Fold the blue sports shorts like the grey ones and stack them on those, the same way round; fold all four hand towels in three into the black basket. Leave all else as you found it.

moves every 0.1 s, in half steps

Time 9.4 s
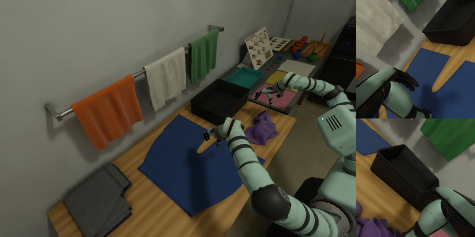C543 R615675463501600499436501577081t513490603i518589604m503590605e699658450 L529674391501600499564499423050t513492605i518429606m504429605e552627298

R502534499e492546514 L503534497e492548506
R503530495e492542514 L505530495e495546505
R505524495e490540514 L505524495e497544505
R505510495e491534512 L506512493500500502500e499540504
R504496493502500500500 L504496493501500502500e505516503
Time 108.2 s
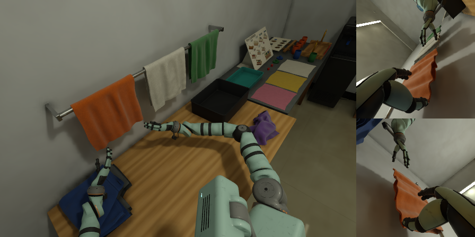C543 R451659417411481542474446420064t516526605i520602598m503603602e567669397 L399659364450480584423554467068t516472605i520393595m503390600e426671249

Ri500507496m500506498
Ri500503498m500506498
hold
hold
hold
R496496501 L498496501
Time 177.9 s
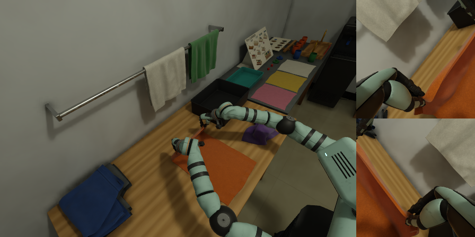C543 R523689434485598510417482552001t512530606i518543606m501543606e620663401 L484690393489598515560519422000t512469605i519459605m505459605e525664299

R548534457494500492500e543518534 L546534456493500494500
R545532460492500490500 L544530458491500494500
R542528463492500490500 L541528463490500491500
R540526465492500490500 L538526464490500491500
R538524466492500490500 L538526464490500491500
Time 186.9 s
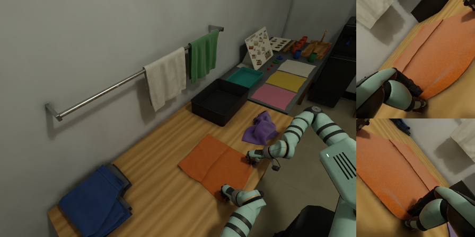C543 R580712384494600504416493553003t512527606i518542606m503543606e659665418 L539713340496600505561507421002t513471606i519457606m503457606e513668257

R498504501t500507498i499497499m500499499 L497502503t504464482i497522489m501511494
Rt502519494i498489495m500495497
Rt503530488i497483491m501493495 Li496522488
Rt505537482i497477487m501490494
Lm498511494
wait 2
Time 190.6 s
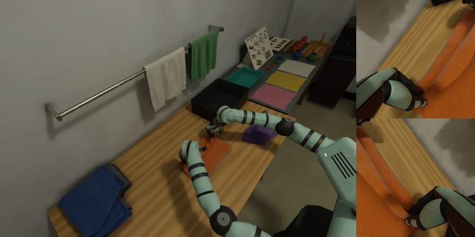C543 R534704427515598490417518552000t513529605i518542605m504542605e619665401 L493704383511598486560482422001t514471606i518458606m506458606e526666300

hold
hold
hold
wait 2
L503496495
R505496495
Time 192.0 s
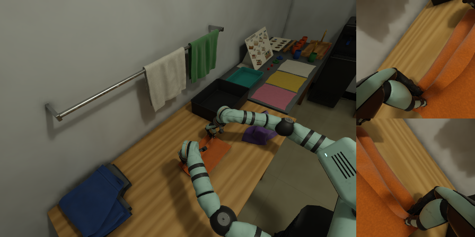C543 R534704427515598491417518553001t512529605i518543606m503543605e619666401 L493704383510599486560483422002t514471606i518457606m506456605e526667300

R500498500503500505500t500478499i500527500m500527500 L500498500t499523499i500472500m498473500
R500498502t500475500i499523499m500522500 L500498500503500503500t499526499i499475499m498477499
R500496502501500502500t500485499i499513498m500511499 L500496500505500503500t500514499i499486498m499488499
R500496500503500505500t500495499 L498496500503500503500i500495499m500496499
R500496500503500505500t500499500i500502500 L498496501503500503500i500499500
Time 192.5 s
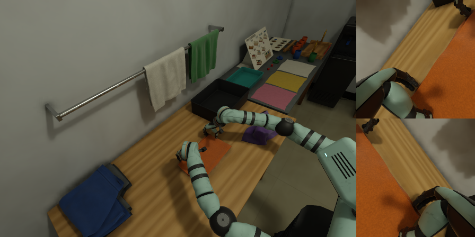C543 R533704428512599493416514553051t512507604i517571605m503571605e620666402 L492704384508599489561486422052t513493604i517429605m504428605e525667300

R500496502503500505500 L500496502503500503500t500499500
R498496501503500505500 L500496502503500503500
L500496500505500503500
R500496500503500503500 L500496500
R500494500503500505500 L500494500503500503500
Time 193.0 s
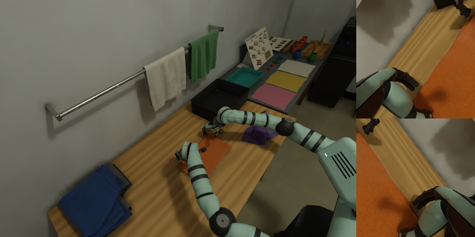C543 R532704430508600495416509553052t512507605i517571605m503571605e620666402 L491704385506600493561491421051t513492604i518429605m504429605e525668299

R502492500501500504500 L500492498503500503500
R502486499501500502500 L500486498
R503478497 L503476497502500500500
R503472497 L505472497
R503470497 L503472497
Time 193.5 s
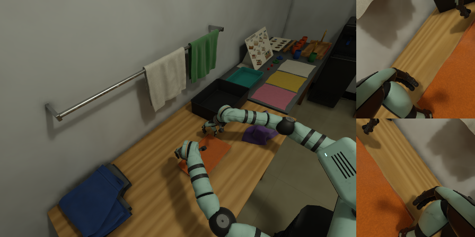C543 R531700430506600496416507553052t512507605i517571605m503571605e621665402 L490700385504600495561493421051t513492604i518429605m504429605e525666299

R503476497 L503476497
R505482497 L503482497
L503488497
R502494499
hold
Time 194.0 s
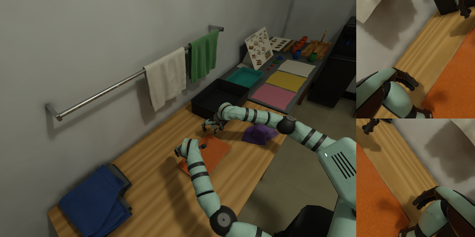C543 R531697430506600496416507553052t512507605i517571605m503571605e620663402 L490697385505600495561493421051t513492604i518429605m504429605e525664299

hold
R499502496500502500500 L502502500500498500500
R495510497500504500500 L502510507500496500500
R491520496500506500500 L501520511500494500500
R488528497500508500500 L501528511500494500500
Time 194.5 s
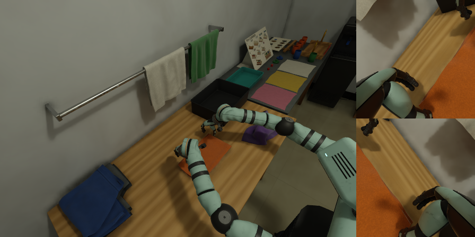C543 R530700430506600496417508556052t512507605i517571605m503571605e618664400 L490700387505600495563493423051t513492604i518429605m504428605e527665302

R490532498500506500500 L502532509500494500500
R495534497502506500500 L501534504500494502500
R501534496 L502534500500496500500
R502532499 L503532497
R503524497498500500500 L503524497
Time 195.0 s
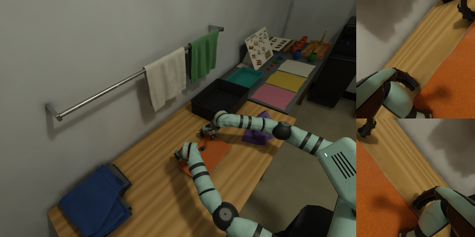C543 R527710430506600496420507559052t512507605i517571605m503571605e615669398 L490710389506600494566492425051t513492604i518429605m504428605e529670304

R505516497 L503516497
R505506497 L503508497
Rt501501500
hold
hold
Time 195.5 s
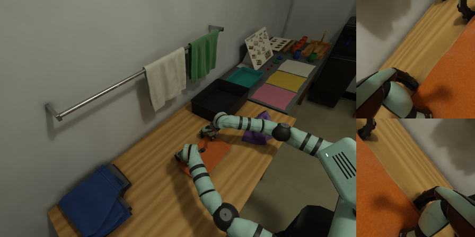C543 R527712430507600495420509559051t512508604i517571605m503571605e615670397 L489712389506600494566492425051t513492604i518429605m504428605e529671304

R505502497t501503500i500498500m500497500 L505498495t500496501i500503500m500503501
R507502496t501505500i500496500m500495500 L506498493t500494500i500505500m500505500e500496500
R508502494t501505500i500495500m500495500 L506500493i500505500
R507502496t501505500i500495500m500495500 L506500493t500496500i500505500m500505500
R507502496t501504500i500495500m500495500 L506500493t500496500i500505500m500505500
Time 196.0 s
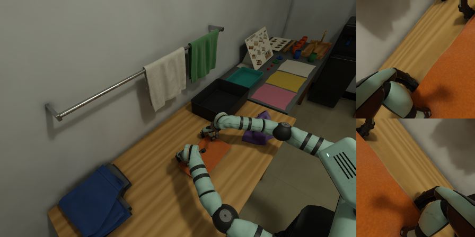C543 R528712429507600495420509559042t512512604i517566606m503566605e616670398 L490712388506600494566492425041t513488604i517434605m504434605e528670303

R507502496t501504500i500495500m500495500 Lt500496500i500505500
R507502496t501504501i500495500m500495500e503498505 L505500495t500496500i500505500m500505500
R507502496t501504501i500494500m500495500 L506500493t500496500i500505500m500505500
R507502496i500494500m500495500 L504500493t500496500i500505500
R505504495t501504500i500494500m500495500 L504500493t500496500i500505500m500505500
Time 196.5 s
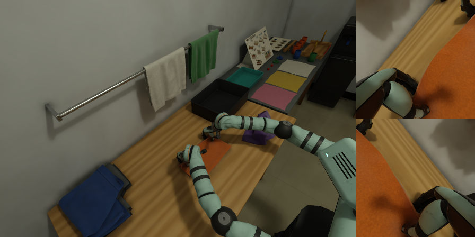C543 R529712428507600495420508559029t512517605i517559606m503559605e618669400 L491712387506600494566492425029t513483604i517441605m504441605e526671301

R507504496t501505500i500494500m500495500 L506500493i500506500m499505500
R507504496i500494500m500495500 Lt500496500i500506500
R507504496t501504500i500493500m500495500 L503500495t500497500i500506500m500505500
R507504496t501505500i500493500m500495500 L506500493t500496500i500507499m500505500
Ri500493499m500495500 Li500507499m500505500
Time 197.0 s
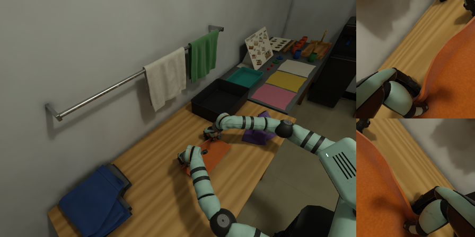C543 R530712427507600495420508559016t512522604i517551606m503552606e620669402 L492712386506600494566492425018t513478604i518448606m503447606e525671299

R507504498t501504500i500492499m500494499 L504500493t500496501i500507500m500506500
R507504496t501505500i500492499m500494499 L504502493i500506500m500506500
R507504496t501505500i500493499m500494499 L506502493t500495500i500508499m500506499
R507504496t501500500i500492498m500493499 L506502493t500493500i500510498m500507499
R507506496t500502500i500495499m500497499 L504502493t500492500i500505499m500507499
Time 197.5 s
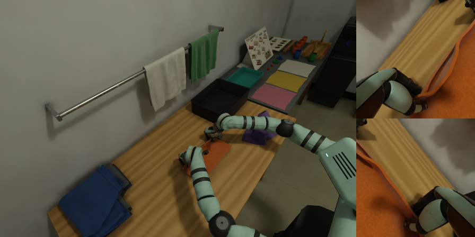C543 R531712427507600495420508559010t513524605i518545606m503548607e621669403 L493712385506600495566492425011t513476605i518452607m503453606e524671298

Rt501515496i499488496m501494497 Lt500498499m500507499
Rt502527491i498482492m501491495 Lm500508499
Rt504534485i497478488m501488493 L501504496t501483495i498514495m501507496
Rm500488494 Lt502470490i497521491m501509494
Lt504462483i497526487m502511492
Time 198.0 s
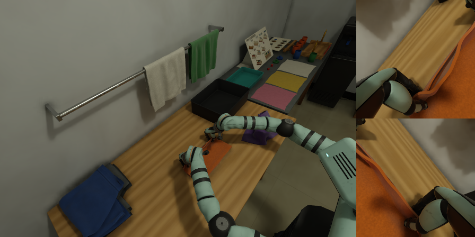C543 R532712426507600495420508559005t513526605i518541605m504545605e621669403 L494712385506600495566492425006t513474605i518455606m503456606e524671297

hold
Ri497478488
Rt504532485 Lm503510494
Rm503490495
Lm503511494
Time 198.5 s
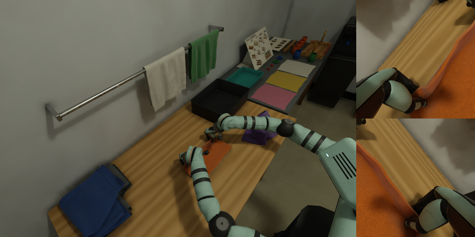C543 R532712426507600495420508559004t513526605i518542605m503545605e621669403 L494712385506600495566492425003t514472605i518456606m504457605e524671297

Rt503533485m502489495
hold
hold
R504494499502500500500m500489494 L501492496
R507480498 L501478494500500502500
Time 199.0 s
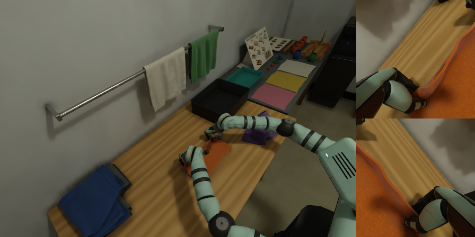C543 R532711426507600495420508559004t514527605i518542605m506544605e622669403 L494711385506600494566492425003t514472605i518456606m501458605e524671297

R509460496501500502500 L504460491501500502500
R513444491503500505500 L509442488503500503500
R519436484505500505500 L517434482505500505500
R523436481503500505500 L522438477
R529440476503500503500 L525440473503498503500
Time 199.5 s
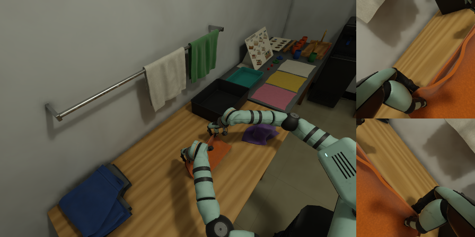C543 R535696423502600498419503559004t514527605i518542605m507544605e627663406 L497696381502600498566497425003t514472605i518456606m501458605e521665292

R534442474503500503500 L528442470503498503500
R534440472503500505500 L531442469503500503500e491470471
R534440474503500505500 L531438469505500503500
R534438474503500505500 L531438469505500505500
R531438475503500505500 L528438470503500505500
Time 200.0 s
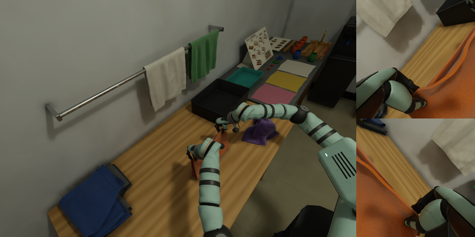C543 R544681416497600502419497559003t514527605i518542606m507544605e636655410 L505681374498600503567503426003t514472605i518456606m501458605e518656283

R528438478503500505500i496477487 L525438475503500503500
R523436481503500505500 L522436479505500503500
R518434486503500505500 L515434483505500505500
R513432489505500503500 L510432486503500505500
R512430493505500503500 L509430490503500503500
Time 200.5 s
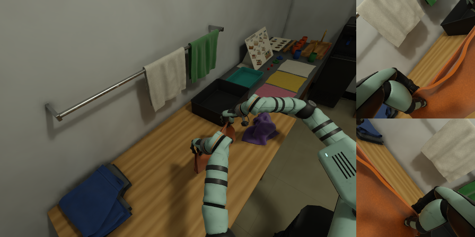C543 R548664412493600506420491559003t514527605i518542606m507544605e639647410 L510664370494600507566509426002t514472605i518456606m501457605e519648280

R510430494503500505500 L506430491505500503500
R507432496503500505500 L506432491
R507438496503500505500 L506438493503500505500
R507450498 L503450495
R504464499 L501464496503500503500
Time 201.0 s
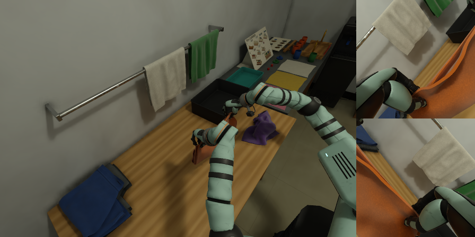C543 R549648411490599507420487559003t514527605i519542606m507544605e639639407 L511649369491599510566513426002t514472605i518456606m501457605e522640280

R502480499502500500500 L501480496
hold
hold
hold
hold
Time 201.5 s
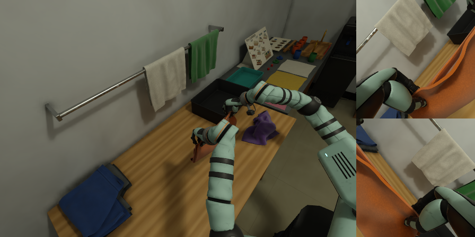C543 R549647411489599508420487559003t514527605i519542606m507544605e639638406 L511647369491599511566514426002t514472605i518456606m501457605e522640280

hold
hold
hold
hold
hold
